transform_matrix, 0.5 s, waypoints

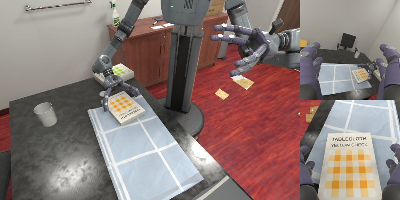R 574 -189 66, 36 63 -69, 87 -49 0, 151, tips 22 -108 162, 22 108 163, -22 107 163, -22 -108 163. L 630 285 511, 53 -84 -7, -80 -53 29, 151, tips 22 88 176, 22 -88 176, -22 -88 176, -22 88 176. Camera 1270 272 784, -70 -29 -65, -38 92 0
right matrix: 0.340 0.870 0.356 0.574 0.599 -0.493 0.631 -0.189 0.725 -0.001 -0.689 0.066; gripper: 0.151; thumb: 0.022 -0.108 0.162; index: 0.022 0.108 0.163; middle: -0.022 0.107 0.163; ring: -0.022 -0.108 0.163
left matrix: 0.281 -0.799 0.532 0.630 0.098 -0.528 -0.844 0.285 0.955 0.289 -0.070 0.511; gripper: 0.151; thumb: 0.022 0.088 0.176; index: 0.022 -0.088 0.176; middle: -0.022 -0.088 0.176; ring: -0.022 0.088 0.176

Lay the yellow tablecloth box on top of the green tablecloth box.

right matrix: 0.342 0.868 0.360 0.577 0.599 -0.496 0.628 -0.184 0.724 0.000 -0.690 0.035; thumb: 0.022 -0.107 0.163; index: 0.022 0.107 0.164; ring: -0.022 -0.107 0.164
left matrix: 0.280 -0.799 0.532 0.630 0.098 -0.527 -0.844 0.285 0.955 0.289 -0.070 0.512
